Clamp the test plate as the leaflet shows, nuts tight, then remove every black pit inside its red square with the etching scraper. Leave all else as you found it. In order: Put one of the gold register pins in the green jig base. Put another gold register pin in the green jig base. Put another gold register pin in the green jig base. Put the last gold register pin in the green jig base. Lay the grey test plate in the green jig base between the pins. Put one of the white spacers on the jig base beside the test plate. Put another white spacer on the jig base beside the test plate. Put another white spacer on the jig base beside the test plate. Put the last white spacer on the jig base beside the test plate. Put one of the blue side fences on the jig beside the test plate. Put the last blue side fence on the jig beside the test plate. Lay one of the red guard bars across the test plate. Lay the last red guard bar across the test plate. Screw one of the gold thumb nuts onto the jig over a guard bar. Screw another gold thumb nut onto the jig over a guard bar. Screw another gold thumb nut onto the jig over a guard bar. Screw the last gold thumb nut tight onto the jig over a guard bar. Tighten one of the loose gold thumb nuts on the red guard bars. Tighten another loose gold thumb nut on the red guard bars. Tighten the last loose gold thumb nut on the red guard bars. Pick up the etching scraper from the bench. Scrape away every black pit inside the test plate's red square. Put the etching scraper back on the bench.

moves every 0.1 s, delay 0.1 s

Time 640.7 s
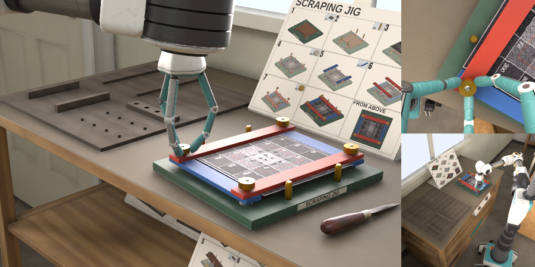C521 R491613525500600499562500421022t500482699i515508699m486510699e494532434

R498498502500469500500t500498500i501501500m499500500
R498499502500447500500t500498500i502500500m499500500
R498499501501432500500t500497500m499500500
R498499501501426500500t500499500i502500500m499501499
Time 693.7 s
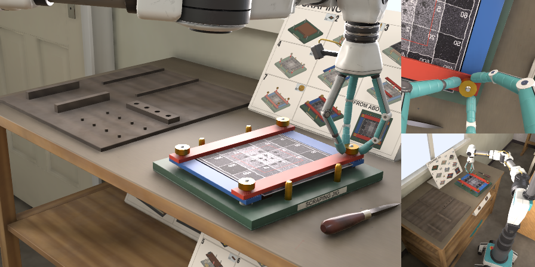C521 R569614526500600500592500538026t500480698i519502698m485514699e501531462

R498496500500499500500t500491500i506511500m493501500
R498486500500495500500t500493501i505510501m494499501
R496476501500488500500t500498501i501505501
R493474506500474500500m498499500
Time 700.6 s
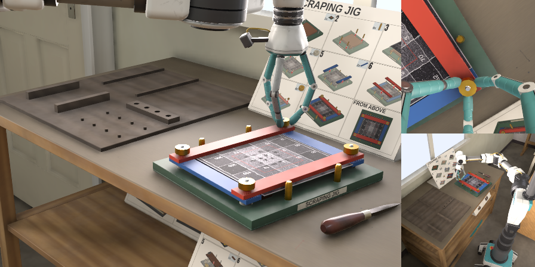C521 R542614563500600500556500583021t500482698i515509699m486508698e501534479

R498498500500549500500t500515495i483491493m514487493
R498498500500549500500t500516494i481490492m516485492
R498498500500549500500
R498498501501550500500t500516495m514483492e500500502
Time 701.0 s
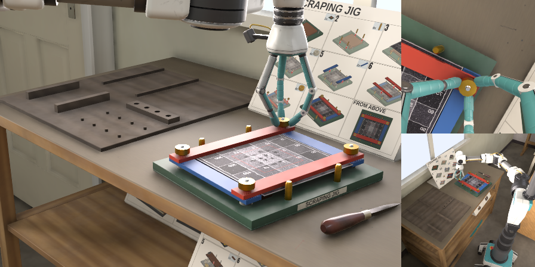C521 R542614563500600500591500542021t500482698i515507699m487509698e501534480

R498497501501548500500i480492492
R498497501501540500500
R499498502500530500500t500515495i477495492m515488493
R499498502500522499500
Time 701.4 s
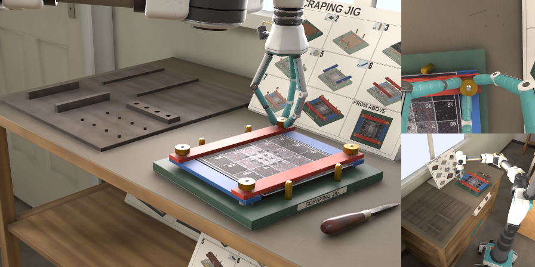C521 R542614562500600500600500494021t500483698i517505699m486506698e501534479

R499499499500494500500
Ri479498493m519485492
hold
hold
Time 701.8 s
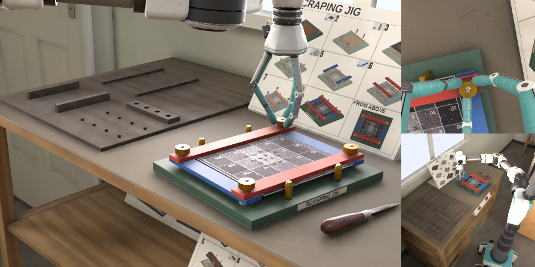C521 R542614563500600500600500493020t500484697i514505698m483507698e501535480

hold
Rt500509498i488498497m512491496
Rt500501500i498500500m502498500
Rt500499500i501500500m499500500
R499499497500497500500t500499500i501501500m499501500
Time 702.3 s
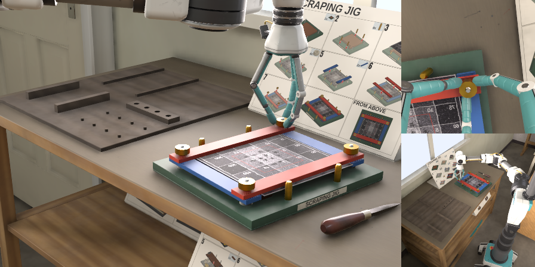C521 R542614563500600500600500495023t500482698i516506699m482507699e501535479

R499499497500481500500t500498499i501501499m498501499
R499498498500462500500m498501500
R499498498500447499500i500501499e501498503
R499498499500443499500
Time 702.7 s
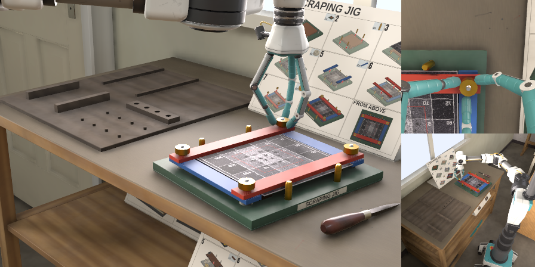C521 R542614562500600500596500527028t500480697i518508698m480508698e501535479

R498498499500457500500
R498498500500475500500
Ri498498500
hold
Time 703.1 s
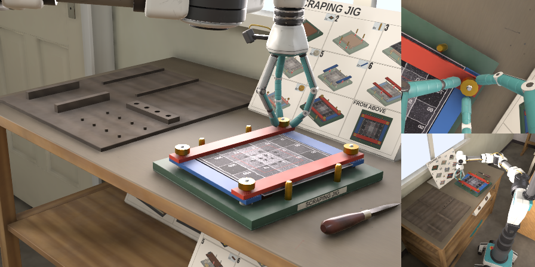C521 R542614562500600500580500560029t500480697i519509698m480508698e501534479

Ri497498500
Ri498498499
Rt500500502i501503501m504501501
R499498499t500506502m508498501
Rt500499501i495499499m504500499
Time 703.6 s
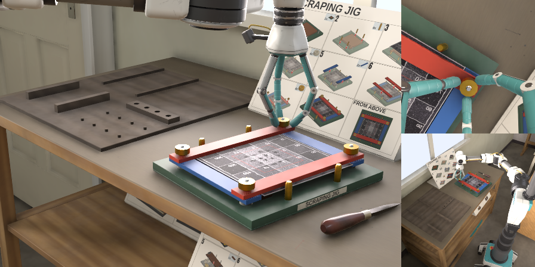C521 R542614562500600500579500561026t500481699i519510699m484509699e501534479

Rt500508497i483491495m513494495
Rt500510496i481489494m514492494
Rt500508497i485492495m511494496
Rt500509497i483491494m513493495
Rt500512496i480490493m516492494
hold
Ri478489492m517491493
R498498499500504500500t500514496i476488491m520489492
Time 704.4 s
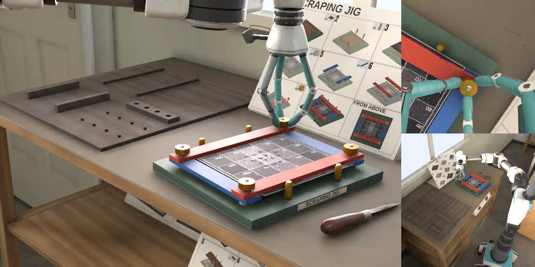C521 R542614563500600500579500561022t500482698i516508699m486507698e501534479

R498497501500511500500t500517494i473486489m523488490
R498497501500518500500i472486488m524487490
R498497501500522500500t500514496i475489491m520488492
R498497501500523500500t500511496i477492492m517489493
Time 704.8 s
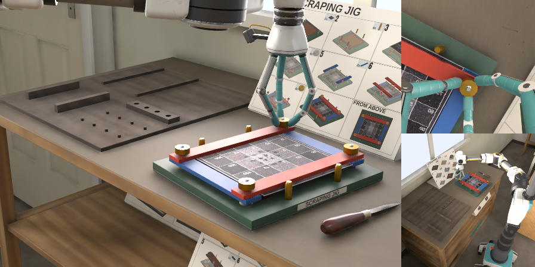C521 R542614563500600500586500551021t500483698i517507699m487509698e501534479

R498497501500523500500t500513496i474492491m519486492
R498497500500524500500t500516495i471492489m521483490
R498497500500524500500t500517494i469493488m522481489
R498497500500520500500m521480489
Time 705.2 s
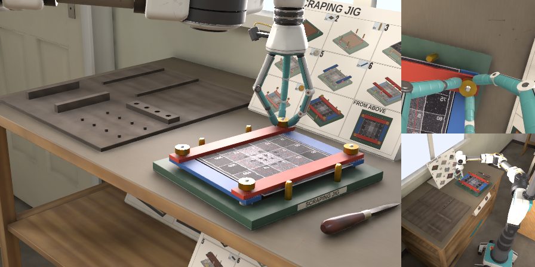C521 R542614563500600500596500527021t500483698i517505699m488511698e501535479

Rm519479489
R498497501500506499500m518477489
hold
Ri471493488m517475489
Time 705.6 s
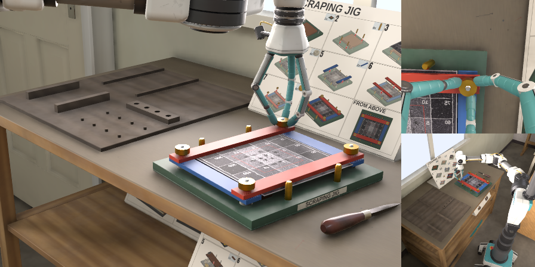C521 R542614563500600500599500513020t500482698i515507699m489511698e501535479

R498498500500501500500
R498498500500502500500i471493489m517474489
R498497500500506500500e500497503
R498497500500512500500i471494489m516473488
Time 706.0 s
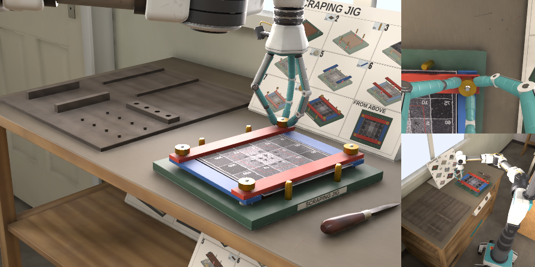C521 R542614563500600500599500512020t500482698i515507698m489511698e501535479

R498497500500516500500
R498497500500519500500
R498497500500520500500i472494489m515472488
R497497500500519500500
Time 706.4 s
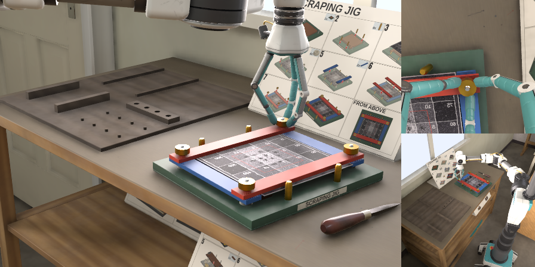C521 R542614563500600500600500496020t500482698i514507698m488511698e501534480

R497497500500514500500
Rt500518494i473495490m514470488
hold
hold
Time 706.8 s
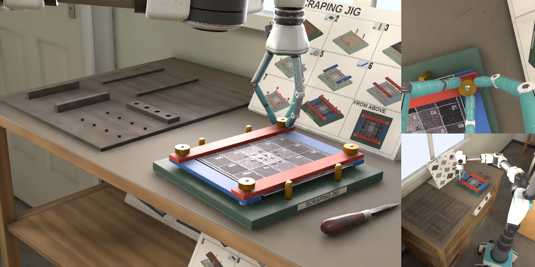C521 R542614563500600500598500483020t500482698i514507698m488511698e501534480

hold
R497498500500507500500
R497498500500512500500
R497498501500517500500
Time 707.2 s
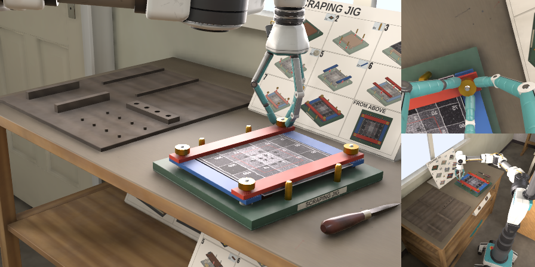C521 R542614563500600500598500478020t500482698i514508698m489511698e501535480

R497497501500518500500
R497497501500514499500
hold
R497498500
